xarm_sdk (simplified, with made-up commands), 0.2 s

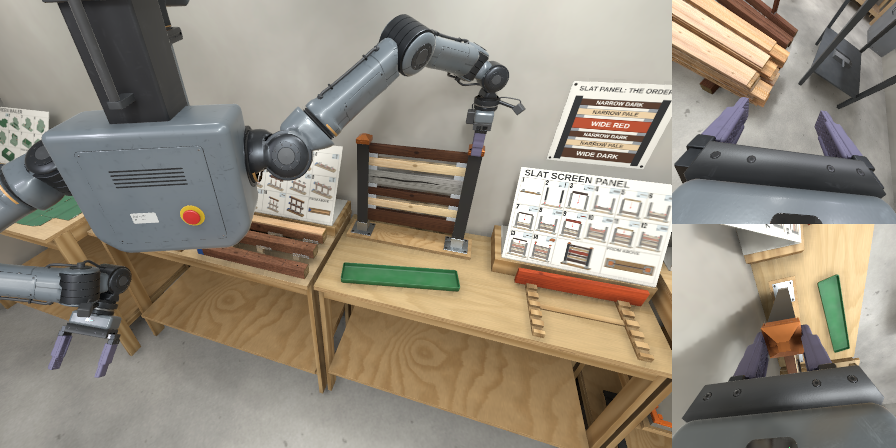R 309 -790 399, 0 0 -100, -92 38 0, 46. L -191 273 131, -78 22 -59, 11 97 22, 94. Base. Camera -662 -333 840, 81 -1 -58, -4 -100 -4
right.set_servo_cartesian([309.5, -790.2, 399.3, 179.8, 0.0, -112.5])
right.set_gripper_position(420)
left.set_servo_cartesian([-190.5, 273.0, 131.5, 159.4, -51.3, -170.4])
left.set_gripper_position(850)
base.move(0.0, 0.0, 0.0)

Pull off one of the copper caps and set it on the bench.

right.set_servo_cartesian([309.9, -790.3, 402.8, 179.9, 0.0, -112.5])
right.set_gripper_position(344)
left.set_servo_cartesian([-190.5, 273.0, 131.4, 159.4, -51.3, -170.4])
base.move(0.2, 0.1, 0.0)
